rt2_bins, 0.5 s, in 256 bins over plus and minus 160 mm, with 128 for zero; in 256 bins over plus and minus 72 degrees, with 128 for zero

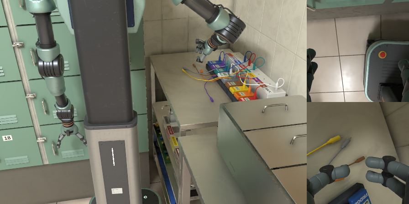R 484 -454 987, 64 37 -67, 76 -21 61, 22, tips 0 -20 129, 12 19 131, -12 19 130. L 216 263 608, 15 3 -99, 0 -100 -3, 126, tips 0 75 145, 12 -74 147, -12 -74 147. Base. Camera -1195 -137 1641, 87 -3 -49, -5 -100 -3

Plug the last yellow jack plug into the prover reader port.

0 137 158 108 82 141 201 211 128 128 128 128 128 128 128 128 128 128 128 128 128 128 128 0 128 128 128 128 128 128 128 128 128 128 128 128
